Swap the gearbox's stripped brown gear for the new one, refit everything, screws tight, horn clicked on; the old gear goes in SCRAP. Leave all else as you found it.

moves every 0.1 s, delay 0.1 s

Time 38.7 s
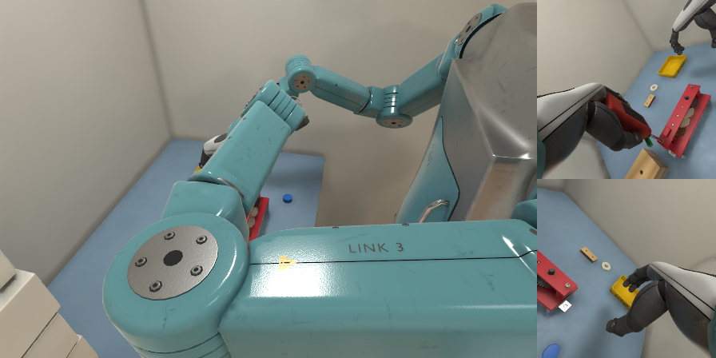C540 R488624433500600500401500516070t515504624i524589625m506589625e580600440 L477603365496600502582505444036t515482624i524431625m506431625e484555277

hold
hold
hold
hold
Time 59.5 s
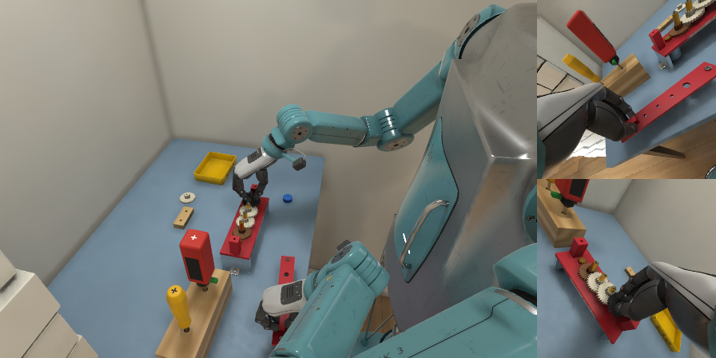C540 R485642399500600500401500490005t516536624i524555626m507557625e576609427 L504652321500600500600500493007t515463624i524442625m506441624e497583257

hold
Ri499496498
R500498500
R500492500t500506498
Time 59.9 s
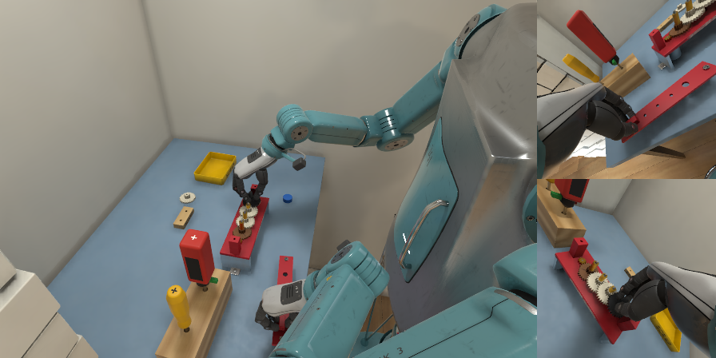C540 R485641399500600500401500490005t516536624i524555625m507557625e575609427 L504652321500600500600500493007t516463625i524442625m506441624e497583257

R500484500
R502477500t500507498
R507475501t501509498
R521483503
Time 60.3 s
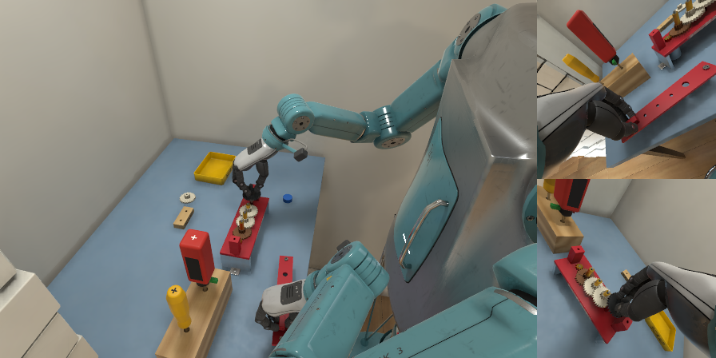C540 R487633399500600500401500490006t515535624i524555625m507556625e574608428 L503652321500600500600500493007t516463625i524442625m506441624e497583257

R537494505
R549501507
R551505507
R542518505
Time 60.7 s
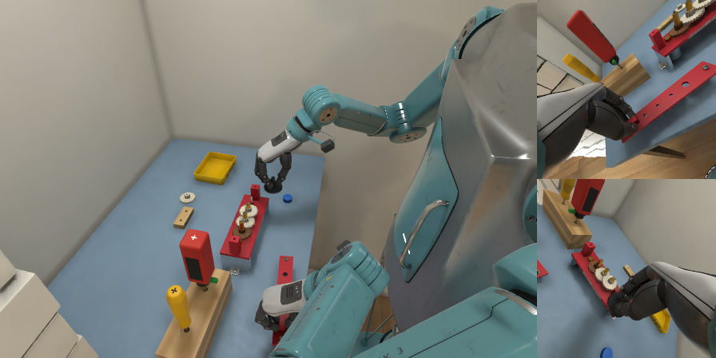C540 R505632402500600500401500490005t516536624i524555625m507556625e591607435 L504652321500600500600500493007t516463625i524442625m506441624e497583257

R529533504
R515546502
R505551501
R500544500t500507498
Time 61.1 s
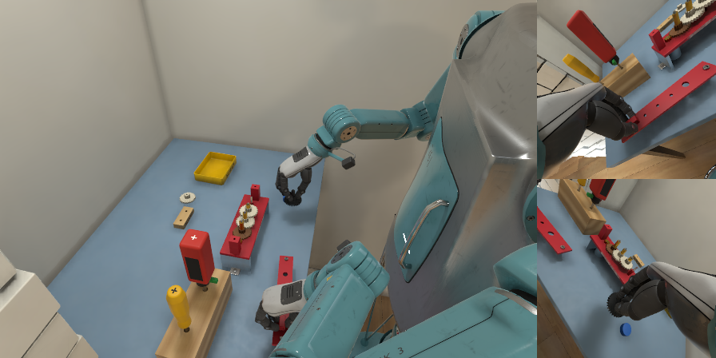C540 R513649403500600500401500490005t516536624i524555625m507556625e604607433 L504652321500600500600500493007t516463625i524442625m506441624e497583257

R500534500
R500524500
R500517500
R500509499
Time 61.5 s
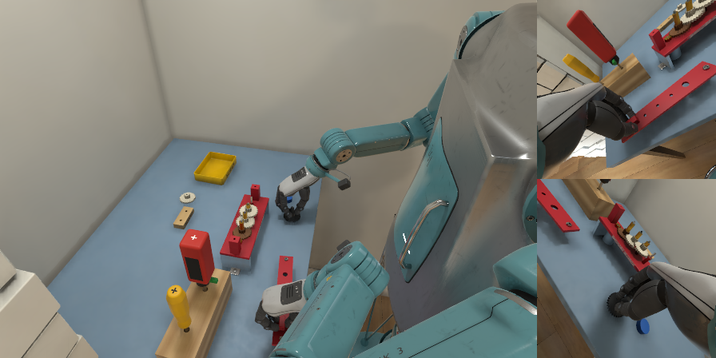C540 R513661403500600500401500490005t516535624i524555625m507556625e605609430 L504652321500600500600500493007t516463625i524442625m506441624e497583257

Lt502486495m500504499
R500500500
hold
hold
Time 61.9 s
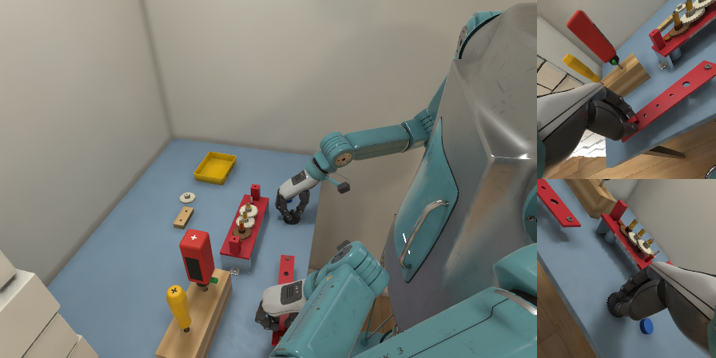C540 R513662403500600500401500490005t516535624i524555625m507556625e605609430 L504652321500600500600500493007t516463624i524442625m507440624e497583257

Rt500505498i499498499m500497499
Rt500502500i500499500m500499500
Rt500499500i500501500m500501500
Rt500499500i500501500m500501500
Rt500498500i500502500m500502500
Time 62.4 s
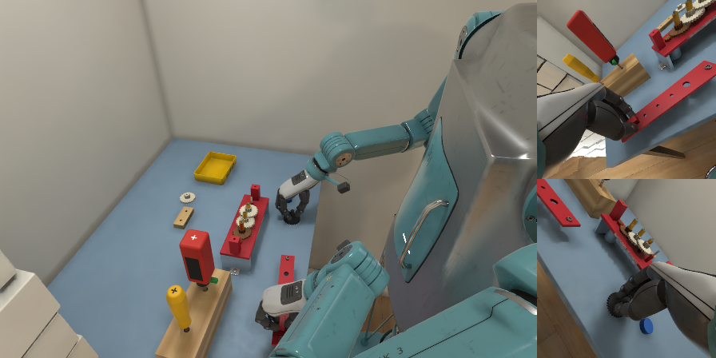C540 R513662403500600500401500490008t516534625i524556626m507557626e605609430 L504652321500600500600500493007t516463624i524442625m507440624e497583257

Rt500498500i500503500m500503500
Rt500495500i500507500m500507500
Rt500490500i500512500m500511500
Rt500492500
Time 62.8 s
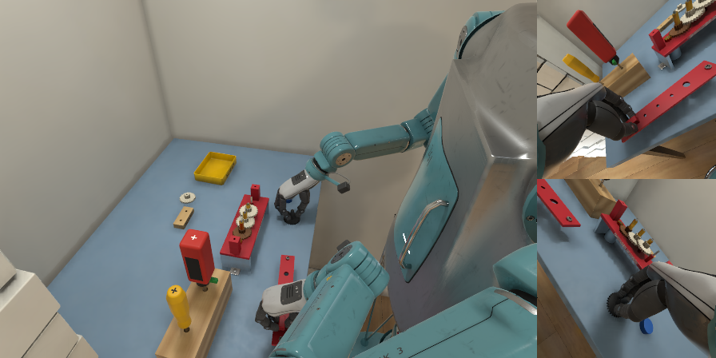C540 R513662403500600500401500490017t515530625i524562625m507563626e605609430 L504652321500600500600500493007t516463624i524442625m507440624e497583257

hold
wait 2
Ri499501500
hold
hold
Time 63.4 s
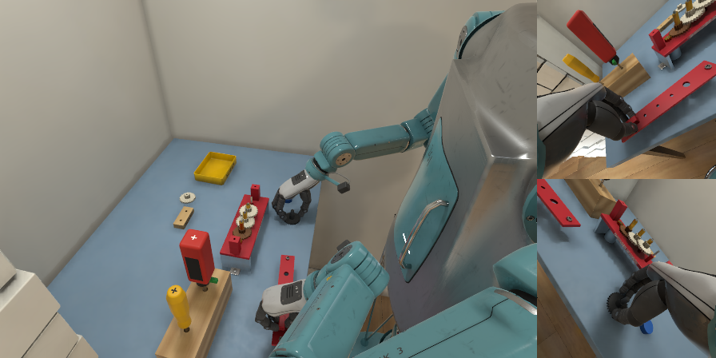C540 R513662403500600500401500490032t515523625i523570626m507570626e605609430 L504652321500600500600500493007t516463624i524442625m507440624e497583257

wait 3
R500498500
R500488500
R500476500
R500463500
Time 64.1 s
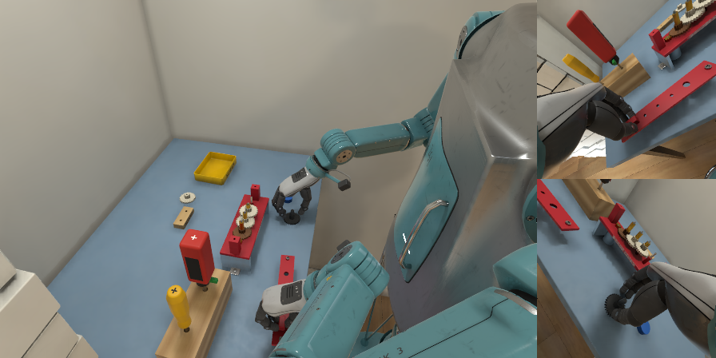C540 R513657403500600500401500490032t515523625i523570626m507570626e605608431 L504652321500600500600500493007t516463624i524442625m507440624e497583257

R499453500
R497449500
R493453497
R478467492
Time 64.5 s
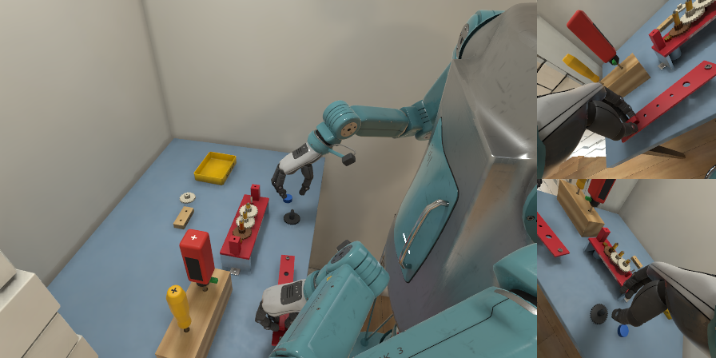C540 R511636402500600500401500490032t515523625i523571626m507570626e599606435 L504652321500600500600500493007t516463624i524442625m507440624e497583257

R462483486
R453494482500499500500
R452499482
R458501484
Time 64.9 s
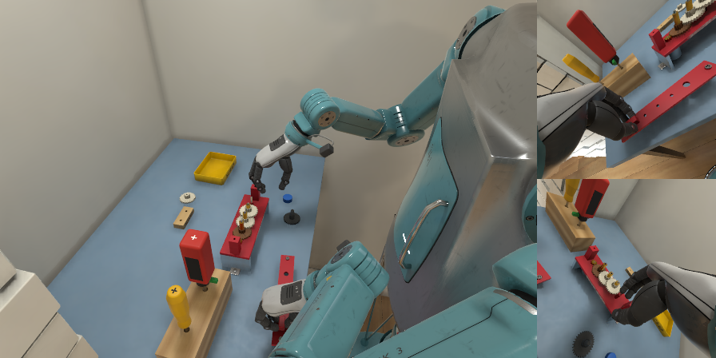C540 R494632396501600500401501489032t515523625i523571626m507570626e578609429 L503652321500600500600500493007t516463624i524442625m507440624e497583257

R465505486
R479515492
R492523497
R499525500
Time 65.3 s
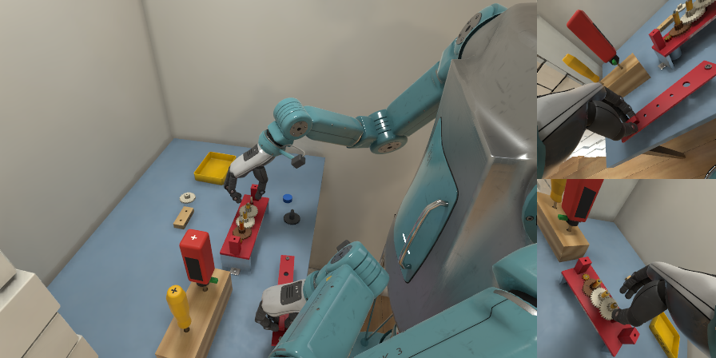C540 R484637392501600500401501489032t515523625i523571626m507570626e571610423 L503652321500600500600500493007t516463624i524442625m507440624e497583257

R500522500
R500513500
hold
hold
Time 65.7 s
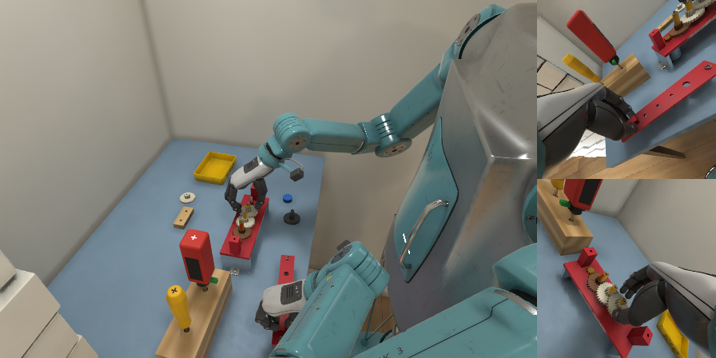C540 R484643392500600500401500489032t515523625i523571626m507570626e573611422 L504652321500600500600500493007t516463624i524442625m507440624e497583257

hold
Rt500506500i500494500m500494500
hold
Rt500506500i500494500m500494500
Rt500505500i500494500m500493500
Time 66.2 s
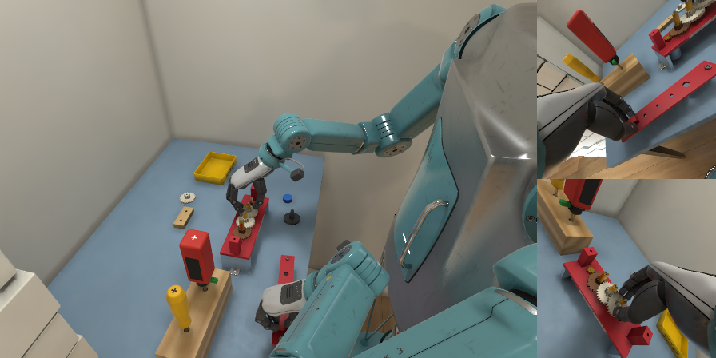C540 R484643392500600500401500489021t515529625i523565626m507564626e573611422 L504652321500600500600500493007t516463624i524442625m507440624e497583257

Rt500505500i500494500m500494500
Rt500505500i500494500m500494500
Rt500505499i500495499m500496499
Rt500503499i500498499
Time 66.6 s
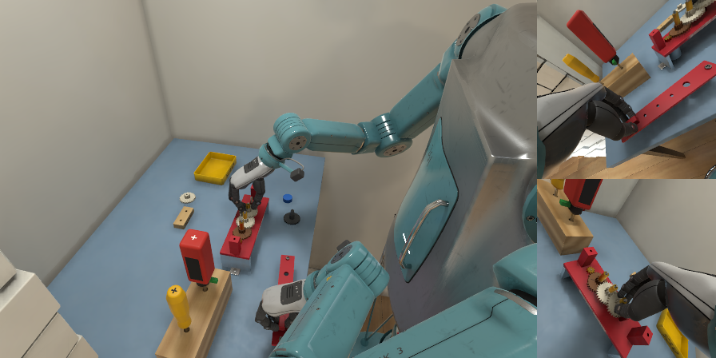C540 R484643392500600500401500489009t516534625i524558626m507558626e573611422 L504652321500600500600500493007t516463624i524442625m507440624e497583257

Rt500508498i500497499m499496498
Rt501512496i499495498m499494497
Rt501513496i499494498m499493497
Ri499494498m500493497
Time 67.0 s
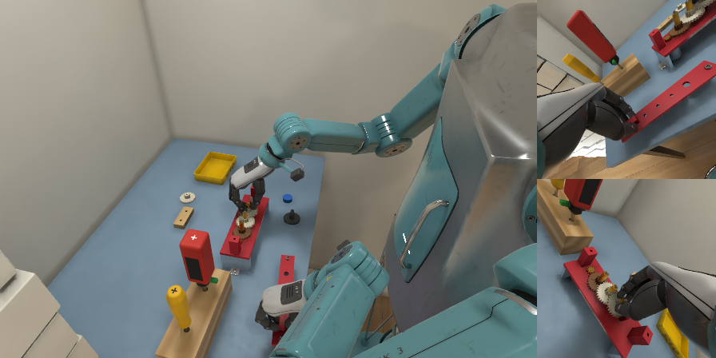C540 R484643392500600500401500489006t516536624i524556625m506556625e573611422 L504652321500600500600500493007t516463624i524442625m507440624e497583257

Rt500512496
hold
hold
hold
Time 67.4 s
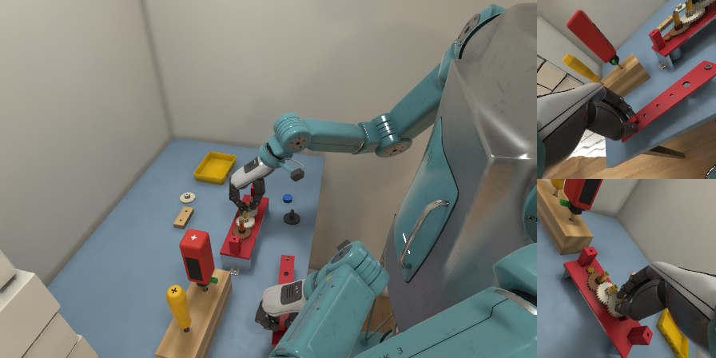C540 R484643392500600500401500489006t516536624i524556625m507556625e573611422 L504652321500600500600500493007t516463624i524442625m507440624e497583257

R500496500
R500489500
R500483500
R500481500
R502481499
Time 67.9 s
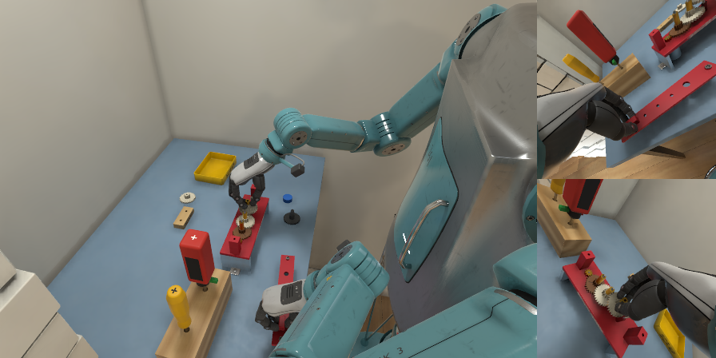C540 R484638392500600500401500489006t516536624i524556625m507556625e571610423 L504652321500600500600500493007t516463624i524442625m507440624e497583257

R507480499
R518484498
R534493497 Lt504486495i499509497m499505498
R545501495
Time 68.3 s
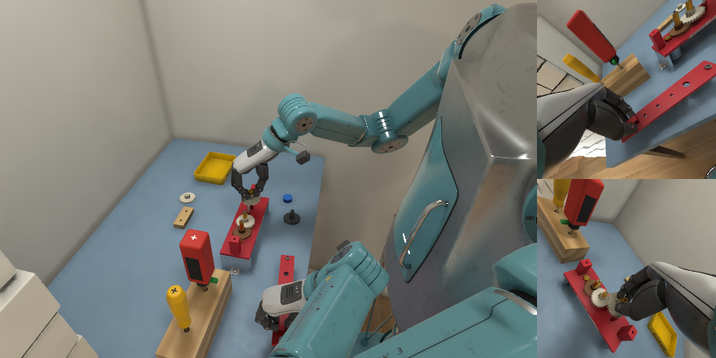C540 R489631391500600500401500489006t516536624i524556625m507556625e575610425 L503652321500600500600500493007t516463624i524442625m507440624e497583257

R549504494
R542515494
R527532497
R513544498
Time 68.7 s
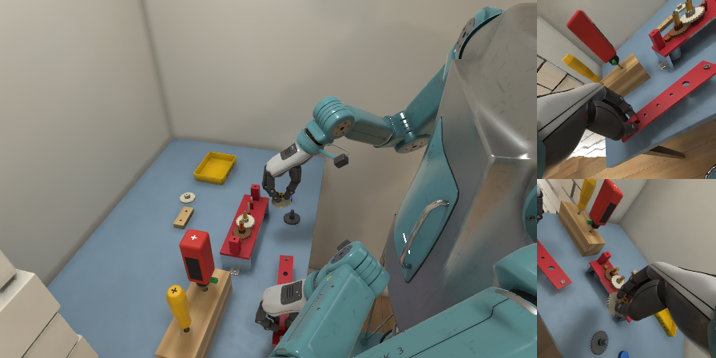C540 R508636389499600500401499489006t516536624i524556625m507556625e593611427 L504652321500600500600500493007t517463624i525441626m506441624e497583257

R504549499
R501545500
R501535500
R500525500
